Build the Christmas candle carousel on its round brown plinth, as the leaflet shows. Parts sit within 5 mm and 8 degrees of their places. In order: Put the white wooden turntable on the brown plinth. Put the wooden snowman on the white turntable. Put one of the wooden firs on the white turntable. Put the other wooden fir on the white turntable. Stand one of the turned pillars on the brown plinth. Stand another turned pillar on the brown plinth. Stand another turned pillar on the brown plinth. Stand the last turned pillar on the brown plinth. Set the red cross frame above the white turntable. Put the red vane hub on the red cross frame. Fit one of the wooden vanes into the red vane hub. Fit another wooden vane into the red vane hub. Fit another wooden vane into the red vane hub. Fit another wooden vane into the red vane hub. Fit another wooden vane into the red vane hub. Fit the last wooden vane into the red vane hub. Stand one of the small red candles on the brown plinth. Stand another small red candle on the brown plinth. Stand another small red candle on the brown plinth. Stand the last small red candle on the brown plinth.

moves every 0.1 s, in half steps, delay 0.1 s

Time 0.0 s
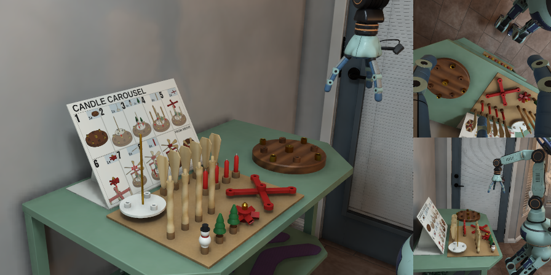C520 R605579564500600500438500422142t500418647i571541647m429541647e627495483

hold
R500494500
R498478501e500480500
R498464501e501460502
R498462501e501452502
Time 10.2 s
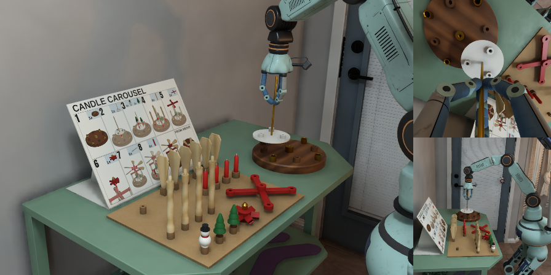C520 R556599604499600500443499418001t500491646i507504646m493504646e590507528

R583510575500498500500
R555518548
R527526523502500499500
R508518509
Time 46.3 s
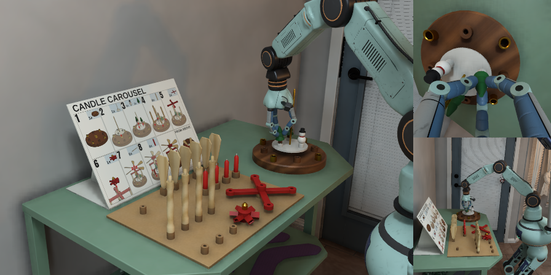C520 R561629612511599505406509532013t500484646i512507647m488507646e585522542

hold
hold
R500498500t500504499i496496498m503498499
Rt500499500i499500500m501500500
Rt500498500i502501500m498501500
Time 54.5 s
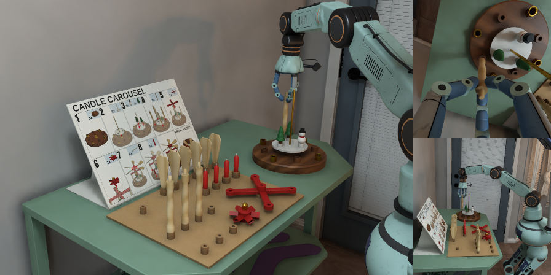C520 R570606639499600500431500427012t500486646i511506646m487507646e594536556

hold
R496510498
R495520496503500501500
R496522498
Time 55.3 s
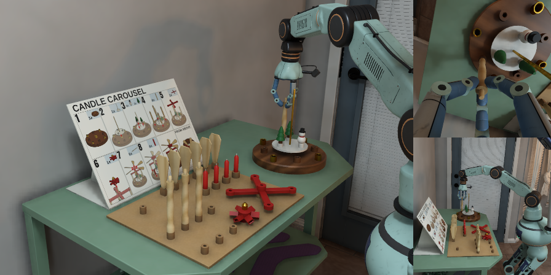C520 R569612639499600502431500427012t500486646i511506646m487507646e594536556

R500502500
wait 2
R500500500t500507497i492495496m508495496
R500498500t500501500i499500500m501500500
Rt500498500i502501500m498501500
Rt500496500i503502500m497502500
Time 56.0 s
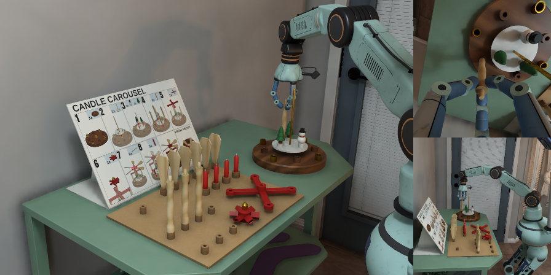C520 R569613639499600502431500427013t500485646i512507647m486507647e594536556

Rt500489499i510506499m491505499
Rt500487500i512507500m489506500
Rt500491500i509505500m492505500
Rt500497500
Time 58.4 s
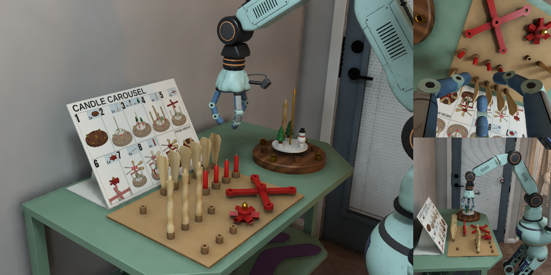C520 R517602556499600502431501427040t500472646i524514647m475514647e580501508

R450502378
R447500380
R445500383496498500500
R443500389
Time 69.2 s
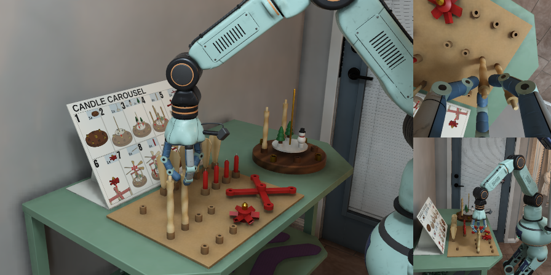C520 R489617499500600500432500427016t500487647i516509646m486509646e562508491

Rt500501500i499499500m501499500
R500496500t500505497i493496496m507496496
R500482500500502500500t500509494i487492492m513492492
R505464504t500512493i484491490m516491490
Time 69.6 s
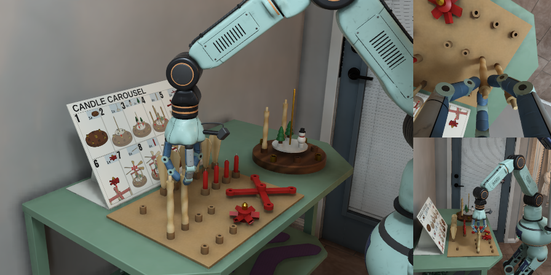C520 R489617499500600500432500427014t500488647i515509647m487508647e562508491

R528458525
R554462551i485492492
R576472575
R587484584
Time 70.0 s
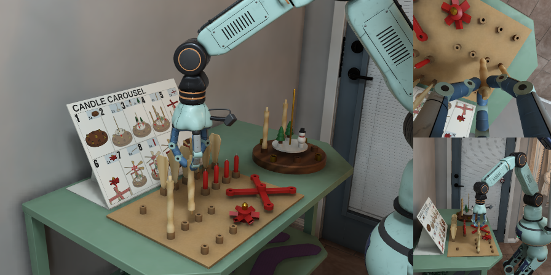C520 R497608507500600500431500427012t500489646i514508646m488507646e572501494

R592488588
R593490586
R594492587
R596494588502500499500
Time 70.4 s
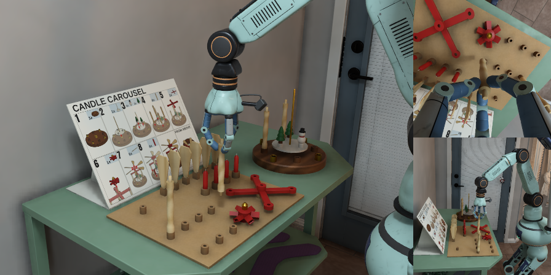C520 R516606526499600499431499427012t500489646i514508646m488507646e585495498

R598496587
R596496583
R597496585
R597498585
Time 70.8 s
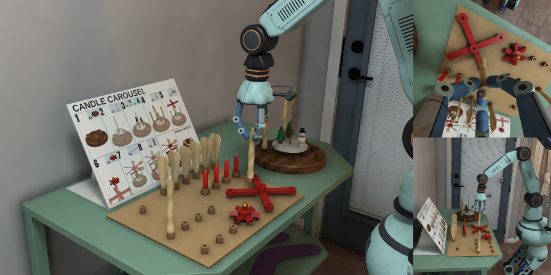C520 R534605542499600500431499427012t500489646i514508646m488507646e592493499

R597500585
R598500587
R594500587
R590498592
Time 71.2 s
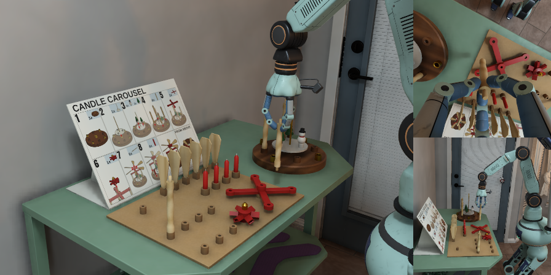C520 R558605563499600499431499427012t500489646i514508646m488507646e598493505

R585498600
R583498604502500499500
R578496607
R572494609
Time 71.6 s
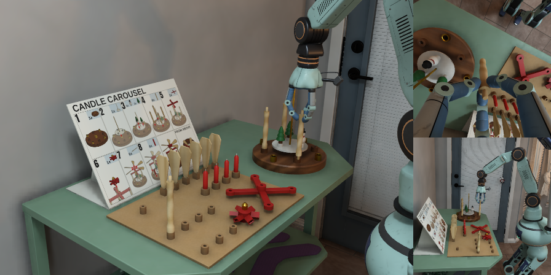C520 R574604581499600499431499427012t500489646i514508646m488507646e600495513

R565494613
R559496612
R553498609
R542504596
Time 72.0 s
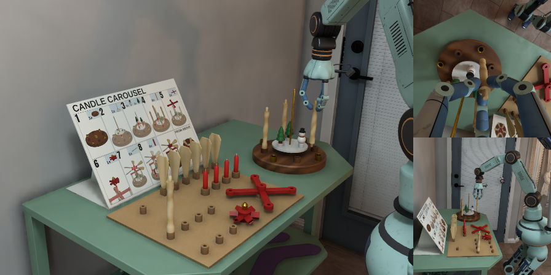C520 R588603605499600499431499427012t500489646i514508646m488507646e603503528

R525518562
R510528527
R502520506
hold
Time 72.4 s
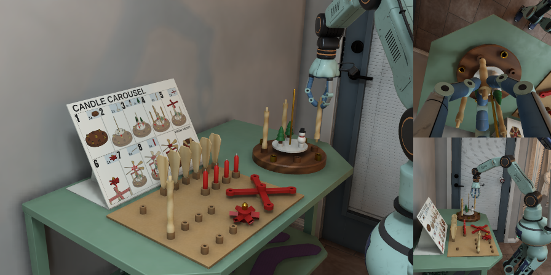C520 R594606619499600500431499427012t500489646i514508646m488507646e605512540

R500502500
hold
R498502501
R499510506498500501500
R496518509
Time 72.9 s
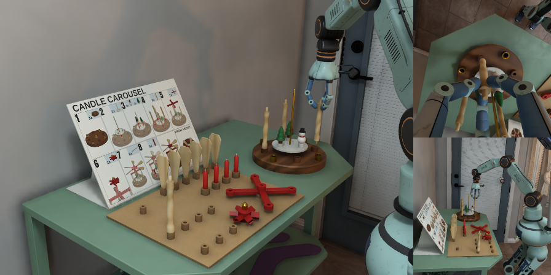C520 R594607619499600500431500427012t500489646i514508646m488507646e605512540

R496522509498500501500
R498522504
R500520500
R500518500
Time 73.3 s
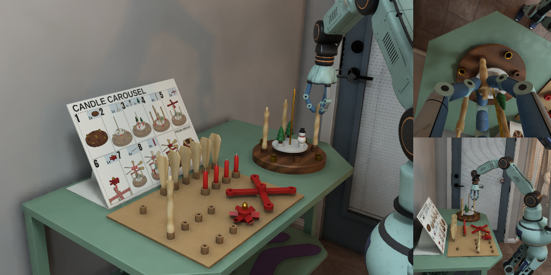C520 R594611621499600499431498427012t500489646i514508646m488507646e604515543

R500510500
R500504500
hold
hold
R500502500t500505497i492496496m508496496
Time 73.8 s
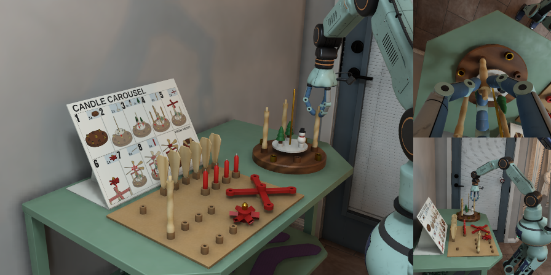C520 R594613621498600499431498427012t500489646i515508646m488507646e604515543

Rt500499500i499500500m501500500
Rt500498500i502501500m498501500
Rt500496500i503502500m497502500
Rt500487500i509505500m491505500
Rt500485500i512507500m488507500
R500498500i507504501m492505501
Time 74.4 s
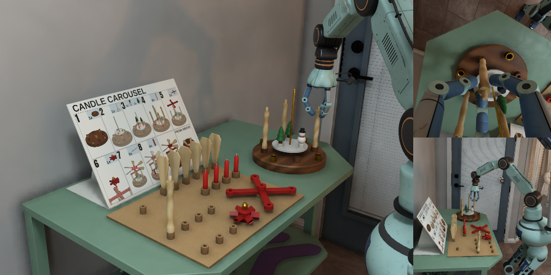C520 R594614621499600499431498427027t500480646i520511646m482511646e604515543

Ri502501501
hold
Rt500500501
hold
R500490500
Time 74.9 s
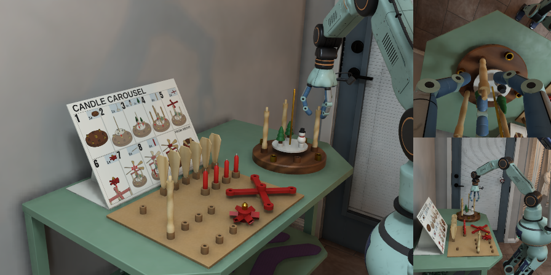C520 R594613621499600499431498427041t500472646i525514647m476514647e604515543

R500470500
R495452489
R485440465
R468446435
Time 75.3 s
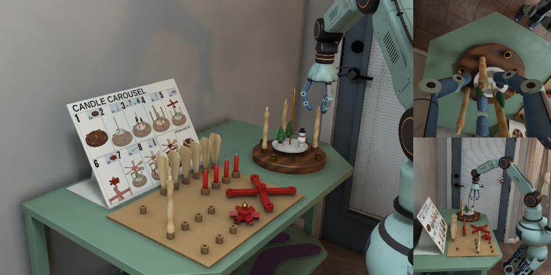C520 R593606619498600499431498427040t500472647i524514647m476514647e604510538

R452464407
R443482392
R438488388
R433492388
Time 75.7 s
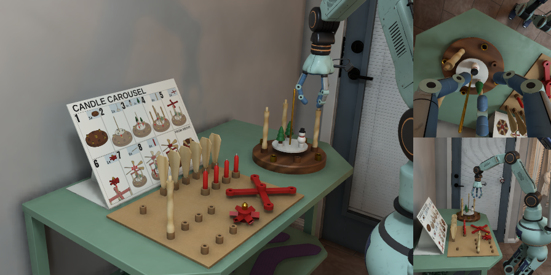C520 R584599602499600500431499427040t500472647i524514647m476514647e602501525

R428494391
R423496395
R418500398
R416502402498498501500
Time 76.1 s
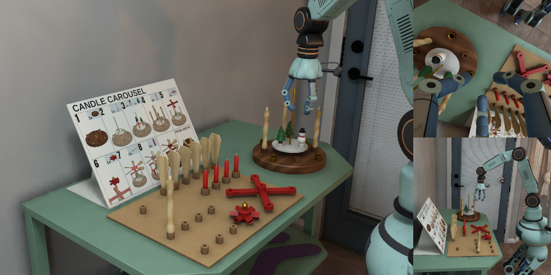C520 R569598578499600500431499427040t500472647i524514647m476514647e600494508

R411504405
R408508407
R405510411
R402512410
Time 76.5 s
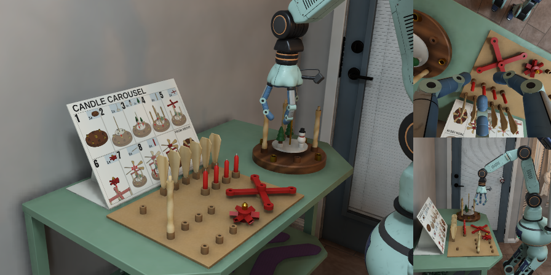C520 R551599557499600500432499427040t500472647i524514647m476514647e598491500

R402512410
R401512411500500500500
R401510411
R402508410498500501500
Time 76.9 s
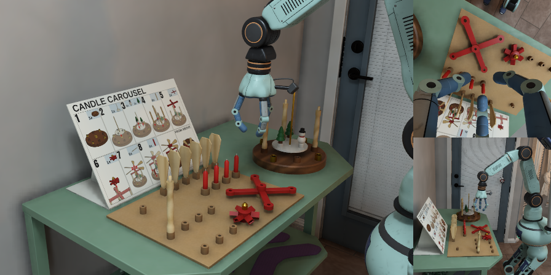C520 R528601535500600501432500427040t500472647i524514647m476514647e590493497

R405506411
R404506409
R404506409
R403504408
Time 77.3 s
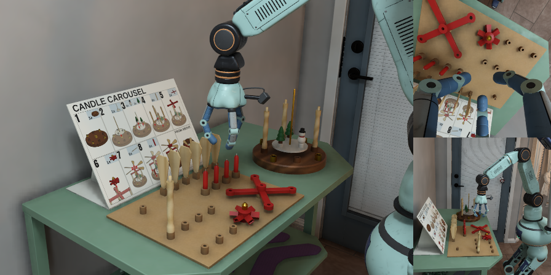C520 R510602518500600500432500427040t500472647i524514647m476514647e582496495

R406502408
R410502411
R417502418
R436510437
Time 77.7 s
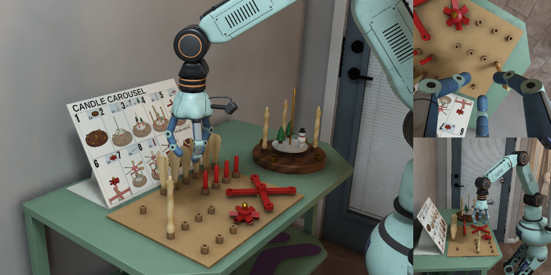C520 R491602498500600500432500427040t500472647i524514647m476514647e569503490

R464524462500500500500
R486524485
R495512496
R498504501498500501500
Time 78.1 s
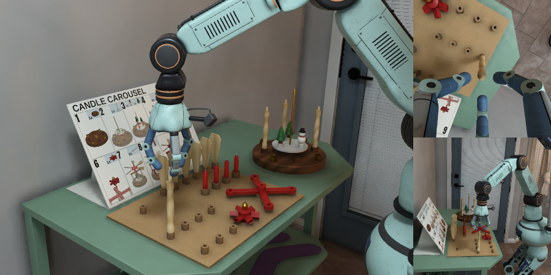C520 R481606489500600501432501427040t500472647i524514647m476514647e561508486

hold
R501500502
R501508502t500506500i495497500m505497500
R499522503
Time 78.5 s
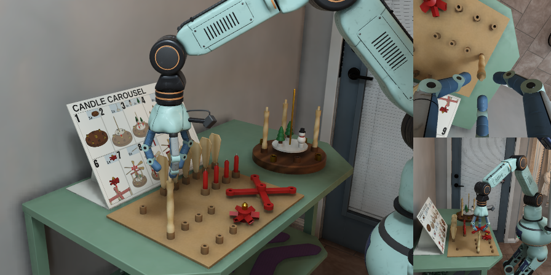C520 R481606489500600500432500427040t500472647i524514647m476514647e560508487

R497534502t500506500i495497500m505497500
R498542501t500506500i495497500m505497500
R500540500t500506500i495497500m505497500
R500528500t500506500i495497500m505497500
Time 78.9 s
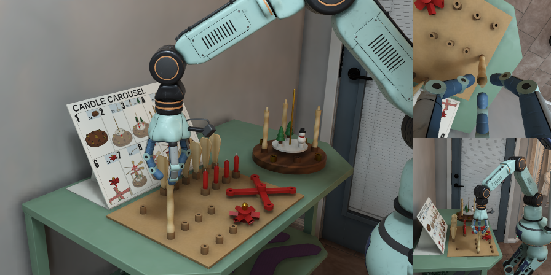C520 R481613489500600500432500427027t500479647i519511647m481511647e558511487

R500516500t500506500i494497500m505497500
R500508500t500506500i494497500m505497500
Rt500504500i497498500m505497500
Rt500505497i493496496m507496496
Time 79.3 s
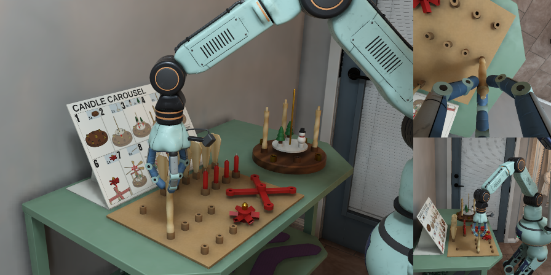C520 R481617489500600500432500427015t500486647i514508648m486508648e556512487

Rt500509495i487492492m513492492
Rt500513492i482490488m517490488
hold
R500488500
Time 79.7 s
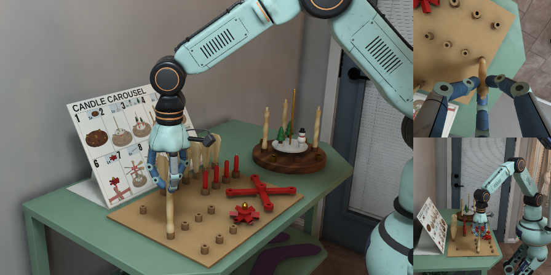C520 R481617489500600500432500427012t500487646i513507647m488507647e556512487

R500468500m516491490
R516458518
R543464549
R567478576
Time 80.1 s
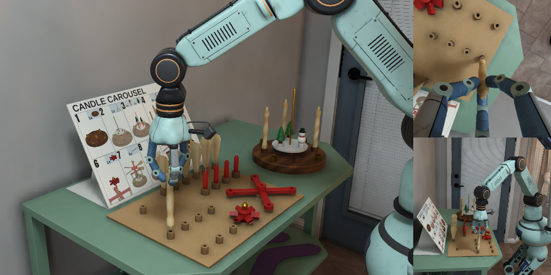C520 R482612490500600500432500427012t500487646i513507647m488508646e559509488

R581488593
R588494601
R590496599
R588496598
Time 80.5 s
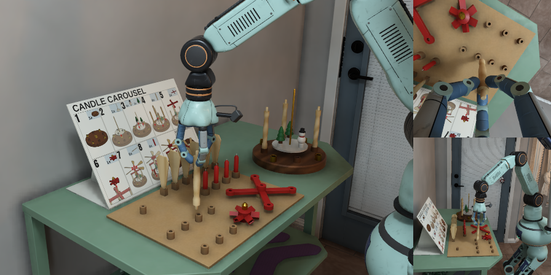C520 R499609509499600499432499427012t500487646i513507647m488508646e572502494

R590496599
R587494599
R588494601
R590494599
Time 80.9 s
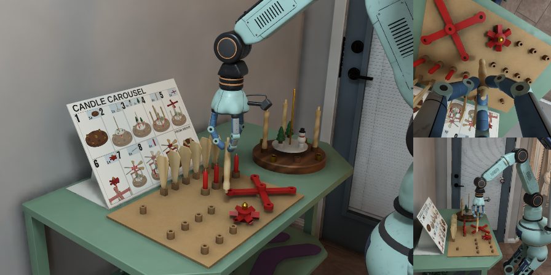C520 R518608531499600499432499427012t500487646i513507647m488508646e583497499

R588492598
R588492601
R589492602
R589492602
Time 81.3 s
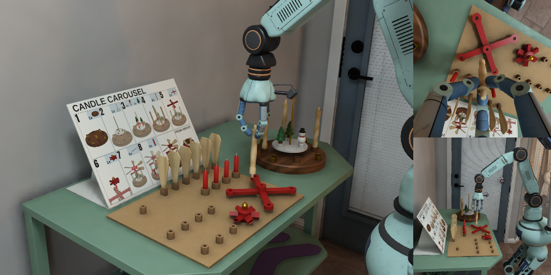C520 R537606552499600499432499427012t500487646i513507647m488508646e590495504

R591492601
R587492599
R589492602t500512494i482492490
R587492599
